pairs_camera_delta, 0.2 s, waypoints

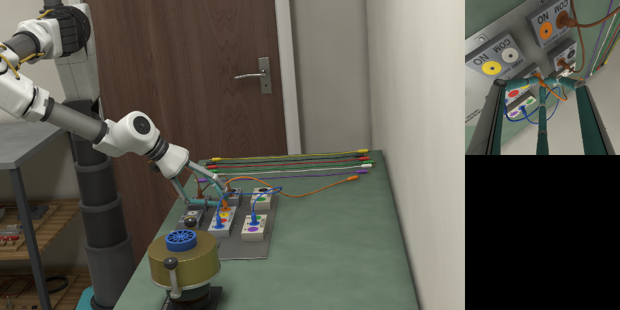R -27 111 1617, 72 58 39, 60 -80 9, 12, tips 0 -16 200, 9 5 198, -10 6 198. Base. Camera 664, -11 -94 -31

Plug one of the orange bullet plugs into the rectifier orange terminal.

position x=+1 y=+4 z=-1 rotation rx=+0.0 ry=+0.0 rz=+0.2 grip=-12 thumb thumb_x=+0 thumb_y=+1 thumb_z=+0 index index_x=-11 index_y=-3 index_z=-3 middle middle_x=+11 middle_y=-4 middle_z=-4 | base forward=+0 left=+0 turn_left=+0.0
